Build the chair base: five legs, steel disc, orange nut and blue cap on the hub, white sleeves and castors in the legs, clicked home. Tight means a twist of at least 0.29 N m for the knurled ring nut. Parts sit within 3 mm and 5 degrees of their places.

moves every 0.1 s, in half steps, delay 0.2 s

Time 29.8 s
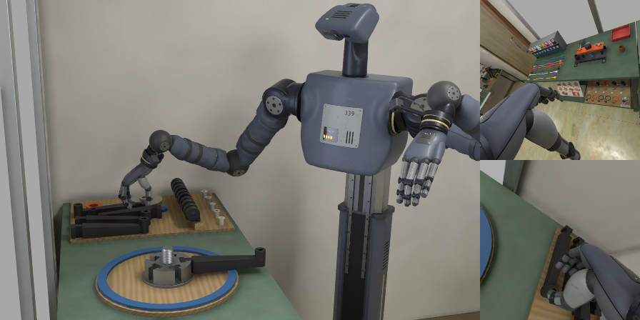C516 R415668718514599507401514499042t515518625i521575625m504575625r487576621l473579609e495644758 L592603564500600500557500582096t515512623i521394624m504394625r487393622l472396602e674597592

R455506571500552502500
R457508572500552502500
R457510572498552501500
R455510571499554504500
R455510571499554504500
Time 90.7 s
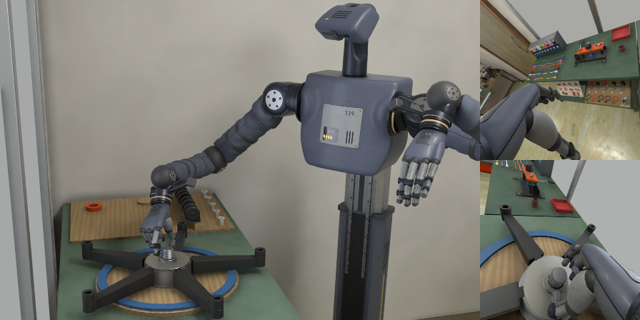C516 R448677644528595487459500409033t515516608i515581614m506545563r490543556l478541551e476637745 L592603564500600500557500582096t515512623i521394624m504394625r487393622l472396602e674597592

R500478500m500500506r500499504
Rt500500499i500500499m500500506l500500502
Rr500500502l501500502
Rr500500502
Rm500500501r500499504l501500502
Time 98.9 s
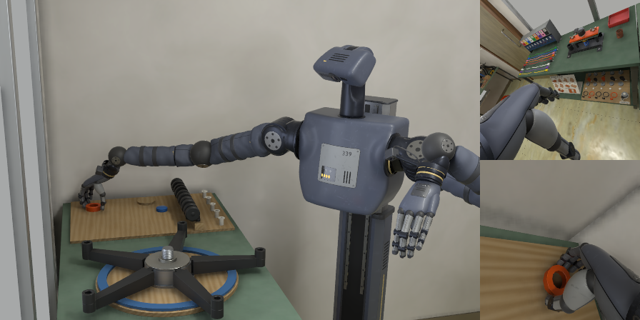C516 R363693779500600500405500532057t515510624i521581625m504582625r488583622l472583609e466637763 L592632564500600500557500582096t515512623i521394624m504394625r487393622l472396602e674626592

Rt500499500i500499500m499500500r500495500l500494500
Rt500512499i500495499m500498499r500496500l500498500
Rt501526495i500489498m500494498
Rt503537491i500482497m501490498
R502500499
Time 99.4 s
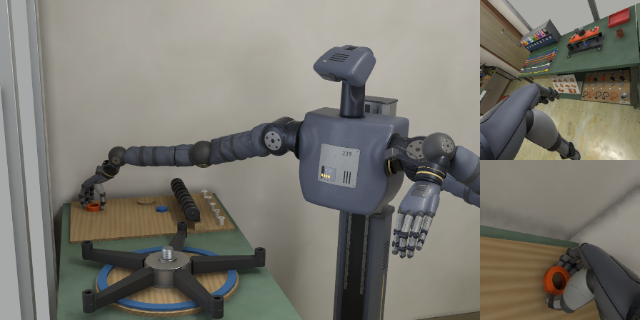C516 R363693779500600500405500532051t515513624i521578625m504580625r488576622l472576609e466637763 L592632564500600500557500582096t515512623i521394624m504394625r487393622l472396602e674626592

R515488491t503535491i499478496m500486497r500497500l500497500
R532478481t503534491m500485497
R554482466
R573492455t503535490r500495499
R587498450
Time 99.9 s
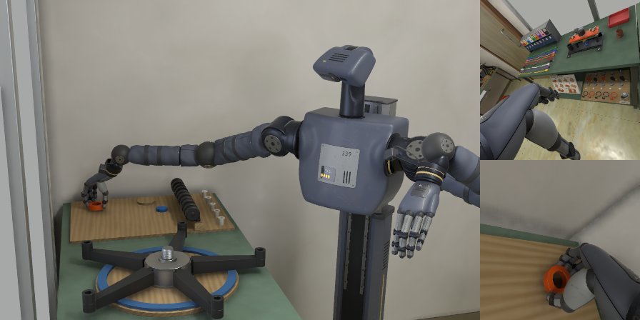C516 R366690777500600500405499532049t515515624i522578625m504580625r488574622l472574609e470639767 L592632564500600500557500582096t515512623i521394624m504394625r487393622l472396602e674626592

R592500447499500498500e574540533
R594500446e571534528
R593502443e567532521
R593502443
R591502443
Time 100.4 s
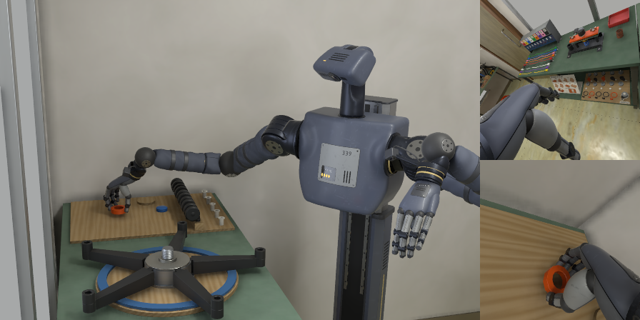C516 R392689763499600501405499532049t516515624i521578625m504579625r488572622l472574609e490650779 L592632564500600500557500582096t515512623i521394624m504394625r487393622l472396602e674626592

R579502450
R559502461
R535504478
R513504491
R501502496
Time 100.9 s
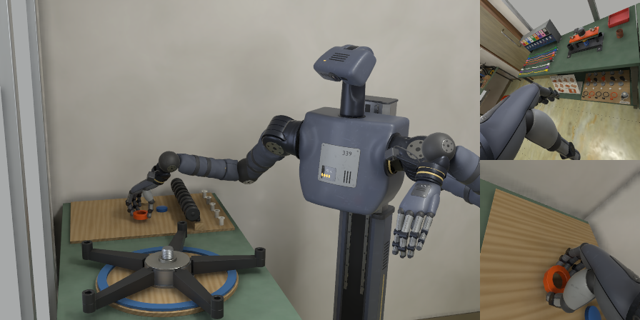C516 R412689752499600500405499532049t516515624i521578625m504579625r488572622l472574609e505658781 L592632564500600500557500582096t515512623i521394624m504394625r487393622l472396602e674626592

hold
hold
hold
R500498500e499492504
R500494500e499488504 L500494500
R500486500e500482502 L500484500e498488500
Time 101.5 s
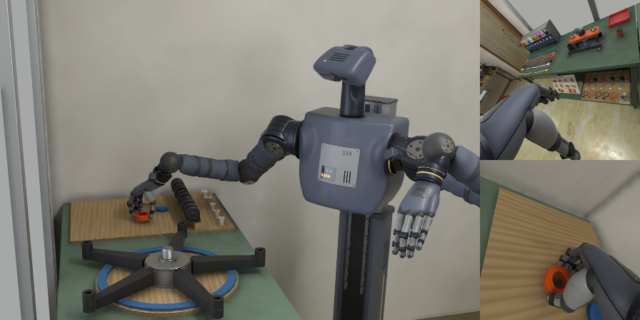C516 R413689750500600500405500532049t516515624i521578625m504579625r488572622l472574609e506658781 L592632564500600500557500582096t515512623i521394624m504394625r487393622l472396602e675626592

R500474500e500474500 L500474500e498478500
R500464500e500466500 L500466500e500466500
R500458500e500462500 L500458500e498460500
R500450500e498458500 L500450500e495458497
R500448500e498456501 L500450500e495458497
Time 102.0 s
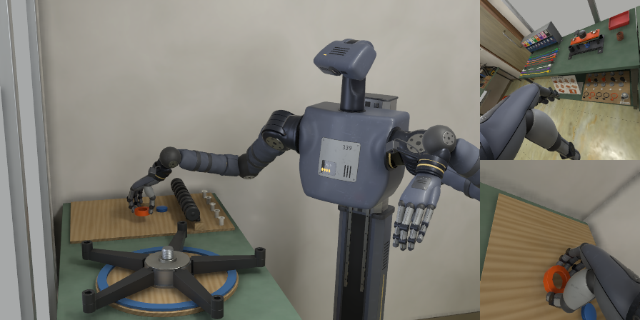C516 R413684750500600500405500532049t516515624i521578625m504579625r488572622l472574609e506652782 L592627564500600500557500582096t515512623i521394624m504394625r487393622l472396602e674621592

R500456500e500458502 L500456500e499458498
R500460500e500460500 L500460500e500462500
R500460500e500460500 L500460500e500460500
R500462500e500460500 L500462500e502460500
R500460500e500460500 L500460500e500460500
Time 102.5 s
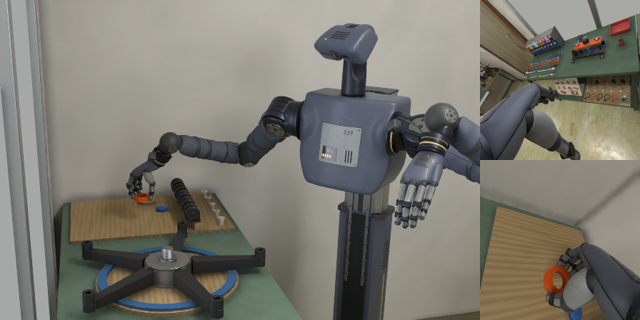C516 R413671750500600500405500532049t516515624i521578625m504579625r488572622l472574609e505641782 L592614564500600500557500582096t515512623i521394624m504394625r487393622l472396602e673610591

R500460500e500460500 L500460500e502460500
R500462500e500462500 L500462500e502460500
R500464500e500462500 L502464500e502464500
R500458500e500462500 L502460500e498464500
R500458500t501535490e500460500 L500460500e498462500
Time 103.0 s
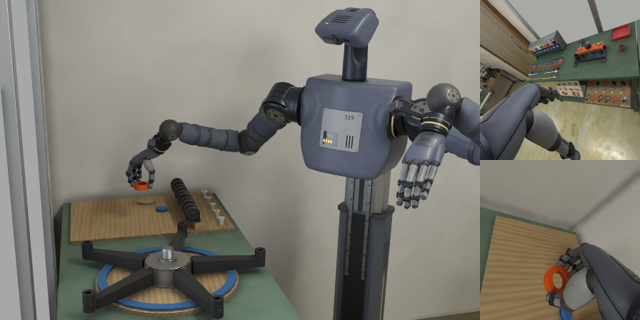C516 R413660750500600500405500532049t516515624i521578625m504579625r488572622l472574609e505630782 L592604564500600500557500582096t515512623i521394624m504394625r487393622l472396602e673599592

R500458500e500460500 L500460500e500458500
R500462500e502460500 L500462500e502460500
R500462500e502460500 L500460500e500460500
R500460500e502460500 L500460500e500460500
R500460500e502460500 L500462500e502458500
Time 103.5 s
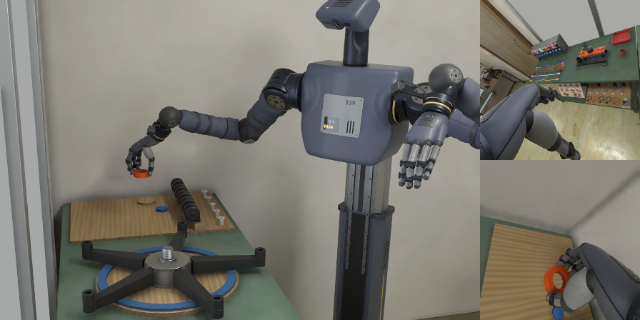C516 R413650750500600500405500532049t515515624i521578625m504579625r488572622l472574609e505619782 L592594564500600500557500582096t515512623i521394624m504394625r487393622l472396602e673588592

R500460500e500460500 L500460500e500458500
R502460500e500460500 L500460500e500460500
R500460500e500460500 L500460500e500460500
R500460500e500460500 L500460500e500460500
R500462500e500460500 L500462500e502460500
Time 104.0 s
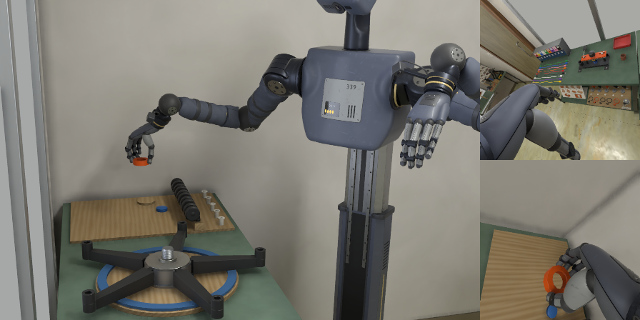C516 R413638750500600500405500532049t515515624i521578625m504579625r488572622l472574609e505608782 L592582564500600500557500582096t515512623i521394624m504394625r487393622l472396602e673577592

R500468500e502462499 L500468500e505462503
R500476500e504468499 L502476500e507466506
R500486500e502482499 L500486500e505480503
hold
hold
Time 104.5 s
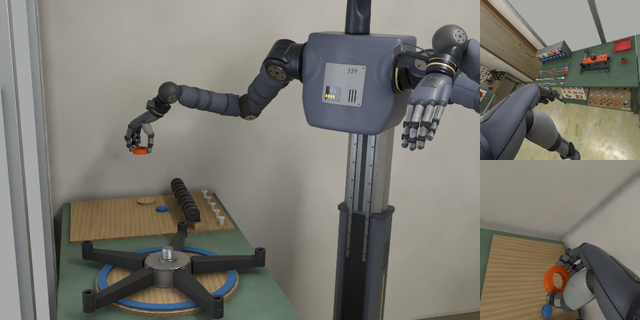C516 R413629750500600500405500532049t515515624i521578625m504579625r488572622l472574609e505598782 L592573564500600500557500582096t515512623i521394624m504394625r487393622l472396602e674566592

hold
hold
L502498500
R502498500 B500500497
B500500488
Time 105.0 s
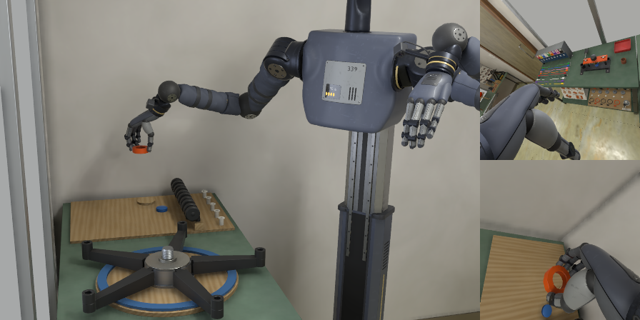C516 R413629750500600500405500532049t515515624i521578625m504579625r488572622l472574609e506597782 L592572564500600500557500582096t515512623i521394624m504394625r487393622l472396602e674566592

B500500472
R500500502 L498500501 B500500455
R499500504 L496500501 B500500443
L496498501 B500500435
R501500504 L498498501 B500500431
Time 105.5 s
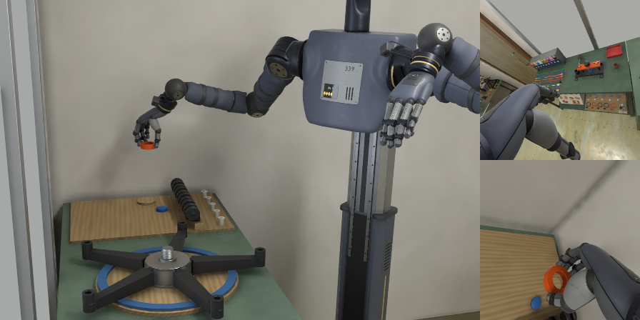C516 R419628767500600500409500541049t515515624i521578625m504579625r488572622l472574609e512597788 L578572564500600500565500576096t515512623i521394624m504394625r487393622l472396602e666566586

B500500432
B500500437
B500500445
R500500498 B500500457
R499500498t502536490i498478495m502486496 B500500473
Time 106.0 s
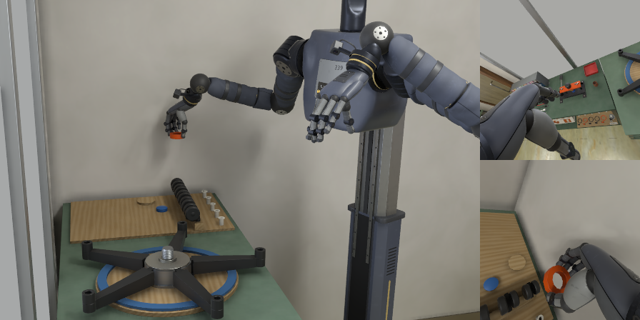C516 R438629804500600500420500561049t515515624i521578625m504579625r488572622l472574609e536597804 L547572570500600500580500560096t515512623i521394624m504394625r487393622l472396602e634566570

R499498496 L502500499 B500500489
R497498495 L505500497
R499498496
hold
hold
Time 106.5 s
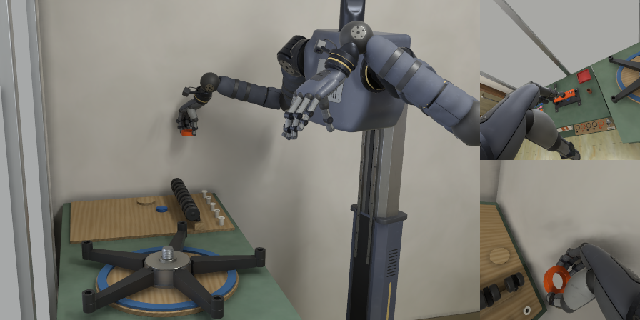C516 R448629816500600500426500568049t515515624i520578625m505579625r488572622l472574609e545597808 L536572574500600500585500552096t515512623i521394624m504394625r487393622l472396602e622566566

hold
R500502477500490500500
R500504451500478500500
R499508421500466500500
R499514401500456500500
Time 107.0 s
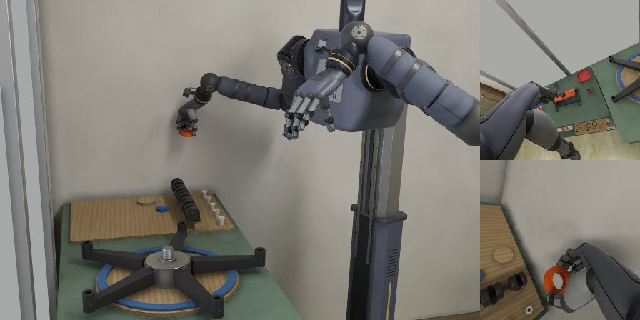C516 R448629813500600500423500563049t515515624i520578625m505579625r488572622l472574609e545597808 L536572574500600500585500552096t515512623i521394624m504394625r487393622l472396602e623566566

R499520390500450500500e507494504
R500522386500448500500
R499522384500446500500
R499524384498446500500
R499524384498448500500
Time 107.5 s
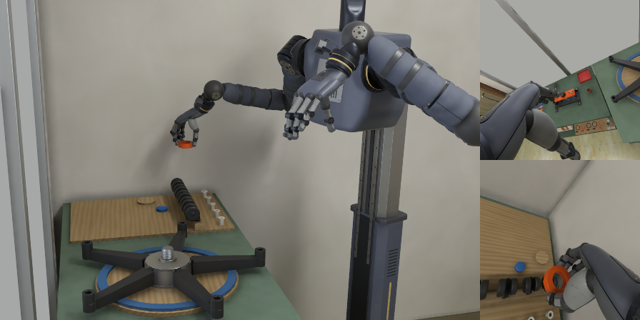C516 R448634785500600501403500525049t515515624i520578625m505579625r488572622l472574609e547597808 L536572574500600500585500552096t515512623i521394624m504394625r487393622l472396602e623566566

R499522384498448500500e459490508
R497522384498448501500e449488508
R496524386498448501500
R498524386498448500500
R498524386500448500500
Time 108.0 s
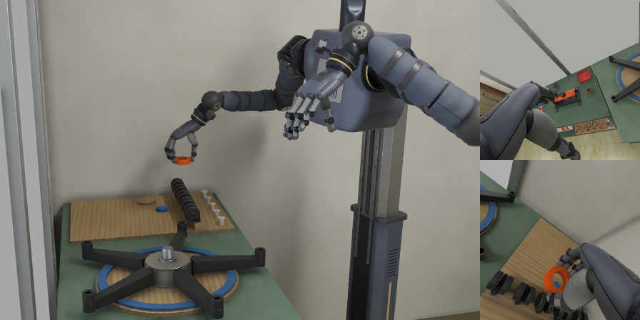C516 R448640753500600501403500476049t515515624i520578625m505579625r488572622l472574609e537595809 L536572574500600500585500552096t515512623i521394624m504394625r487393622l472396602e623566566

R497524384500448500500
R497524384498448500500
R496524386498448501500e426524452
R496526386498448501500e435536438
R497526384498448500500e438540426
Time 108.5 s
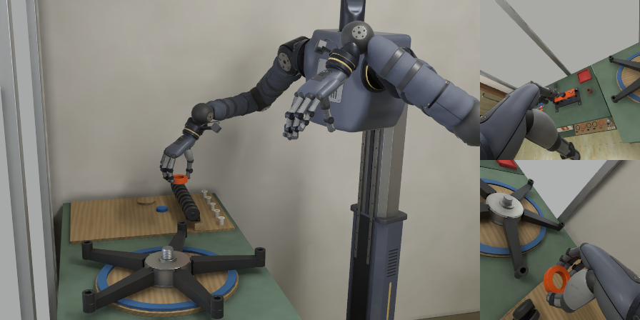C516 R449647722500600501426501432049t515515624i520578625m505579625r488572622l472574609e516595804 L536572574500600500585500552096t515512623i521394624m504394625r487393622l472396602e623566566

R497524384500446500500e439540416
R497524384500446500500
R497526384498448501500
R497526384498448501500
R499526384498448500500
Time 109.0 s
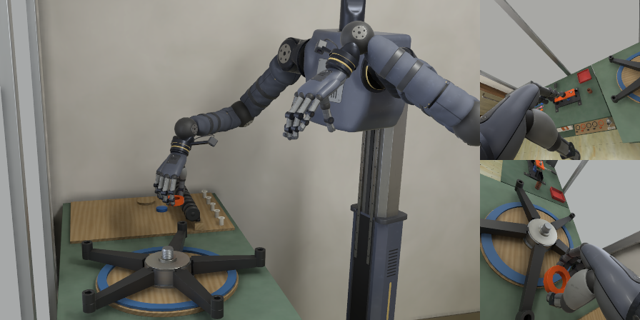C516 R449654693500600501463501407049t515515624i520578625m505579625r488572622l472574609e499605783 L536572574500600500585500552096t515512623i521394624m504394625r487393622l472396602e623566566

R499526384498448500500
R498526386500448502500
R497526390500450502500
R499526399500454500500
R499522423500466500500
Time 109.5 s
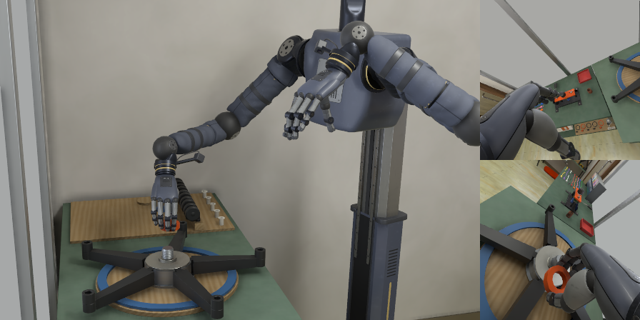C516 R449662659500600500517500401049t515515624i520578625m505579625r488572622l472574609e487609751 L536572574500600500585500552096t515512623i521394624m504394625r487393622l472396602e623566566

R498518450498478501500
R500510477498488501500
hold
hold
hold
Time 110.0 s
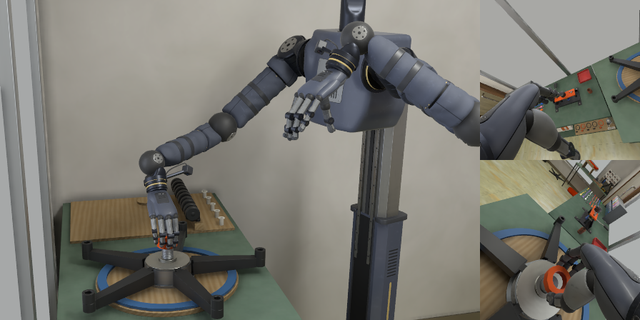C516 R449667643500600500540500408049t515515624i520578625m505579625r488572622l472574609e483605725 L536572574500600500585500552096t515512623i521394624m504394625r487393622l472396602e623566566

hold
hold
R502508500503500497500
R501516502503500495500
R500520500
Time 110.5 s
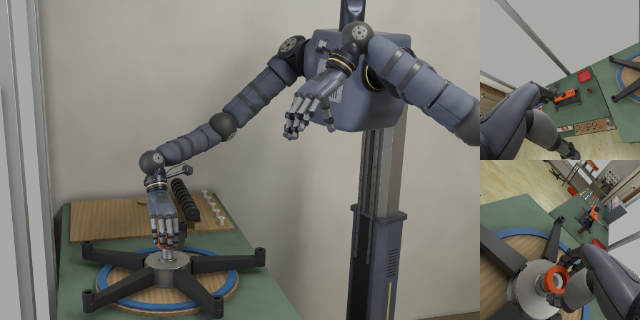C516 R449667643500600499540500408049t515515624i520578625m505579625r488572622l472574609e484605725 L536572574500600500585500552096t515512623i521394624m504394625r487393622l472396602e623566566

R500520500
R500522500
R500522500500504500500
R500512498500526500500
R500504498500550500500
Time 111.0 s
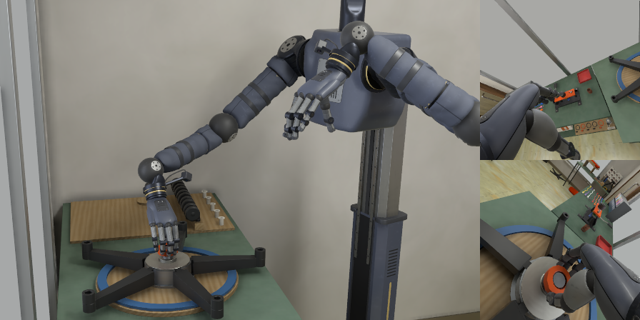C516 R449673643502600501540500408049t515515624i520578625m505579625r488572622l472574609e484605722 L536572574500600500585500552096t515512623i521394624m504394625r487393622l472396602e623566566

R502504499500570500500t503537489i499479495m500487497r501498500
R500504500502584500500e543546550
R500504498500590500500
R502504499500592500500
R502504499500594500500
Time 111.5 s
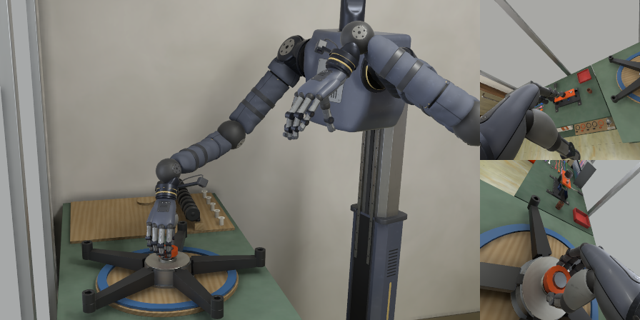C516 R450674643503600500492501400049t515515624i520577625m504579625r488571622l472574609e490612732 L536572574500600500585500552096t515512623i521394624m504394625r487393622l472396602e623566566

R500504498500598500500
R500504498502602500500
R500504498502602500500e562516427
R500504498500602500500e530496429
R502504499500600498500e497480431
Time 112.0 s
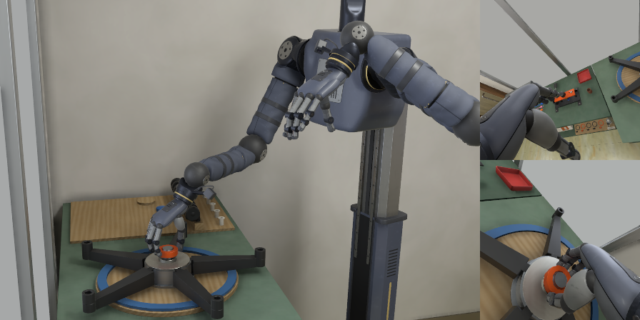C516 R449674642501600498413500451049t515515624i520578625m504579625r488572622l472574609e508623727 L536572574500600500585500552096t515512623i521394624m504394625r487393622l472396602e623566566

R502504499500600498500t504536490e471462429
R500504498502602500500e456446421
R502504500502586500500e459442426
R502502500500562498500e471450443
R502502500500536498500
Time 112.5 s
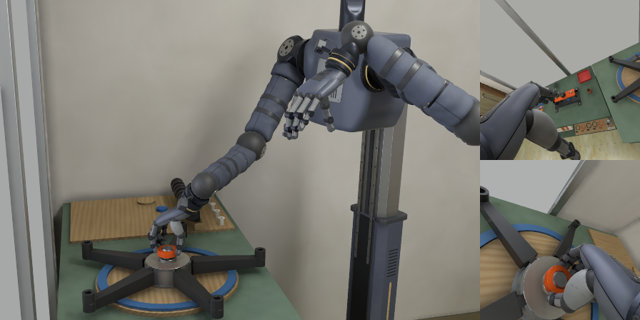C516 R448674642498600498408500540049t515515624i520578625m504580625r488572622l472574609e506616708 L536572574500600500585500552096t515512623i521394624m504394625r487393622l472396602e623566566

hold
R504502501498504500500
hold
Rt503534491i499479496
Rt501517498i500490499m500494499r500499500
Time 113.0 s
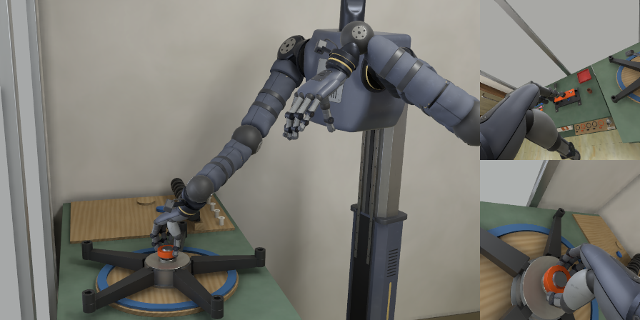C516 R448674642498600498419500559049t516515624i520578625m504580625r488572622l472574609e503609700 L536572574500600500585500552096t515512623i521394624m504394625r487393622l472396602e623565566

Rt500499500i500501500m500500501r500501500
Rt500498500i500501500m500502500r500502500l500502500
Rt500498500i499502500m500503500r500503500l500504500
Rt500497500i499503500m500503500r500504500l500505500
Rt500491500i500508500m500508500r500513500l500512500
Rt499493500i501508500l500512500
R500500500t499497500i501504500m500503500
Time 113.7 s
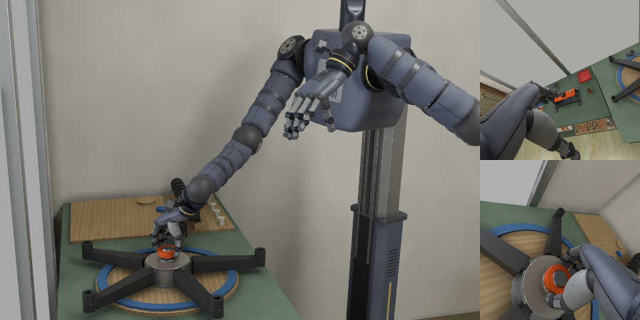C516 R448674642498600498419500559055t516513624i520582625m504583625r488575622l472576609e503609700 L536572574500600500585500552096t515512623i521394624m504394625r487393622l472396602e623565566

Ri500498500m500498500l501502500
Ri500497500m500497500
R495488503t500501500e484496504
R492474508502500499500e474492514
R489478512e474492512
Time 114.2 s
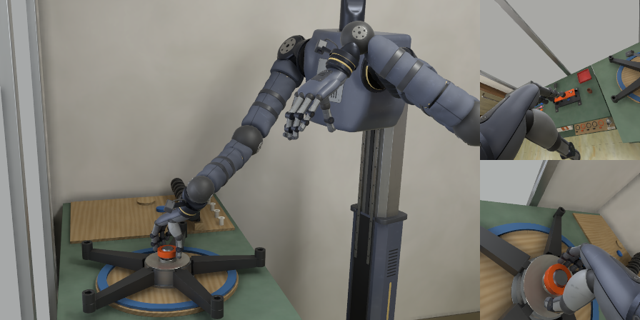C516 R449674642499600498420500559066t515506624i521587625m504587626r488587622l472589609e503609700 L536572574500600500585500552096t515512623i521394624m504394625r487393622l472396602e623565566

R488494514505500497500e482492506
R480504505504494499500e482486497
R470504486502482500500e479476493
R462502480500474500500t501502500e475474494
R458502485500472500500t502503500e473478501
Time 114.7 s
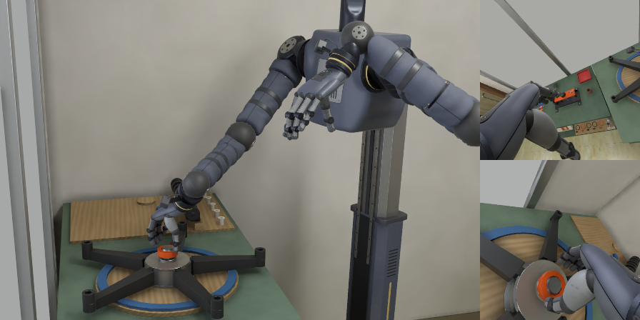C516 R446671644500600500419500559065t515506624i521586625m504587626r488587622l473589609e497607702 L536572574500600500585500552096t515512623i521394624m504394625r487393622l472396602e623566566

R459502498500472500500e473486516
R460502510500472500500t502506501
R467504523500472500500t499508501
R478504531500470500500t496509500
R491504535502470500500t492508500
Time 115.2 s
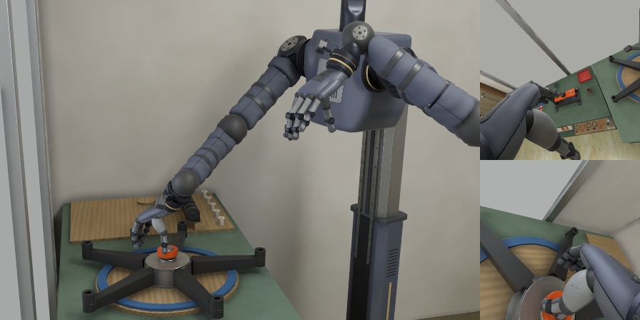C516 R436671640500600500406500535070t519502624i521586625m504587626r488587622l473589609e491602704 L536572574500600500585500552096t515512623i521394624m504394625r487393622l472396602e623566566

R504504534502470500500t490503500
R518504525500470500500t491499500
R529504518500470500500t493496500
R537504507500470500500t495492499
R542504496500470500500t498490500
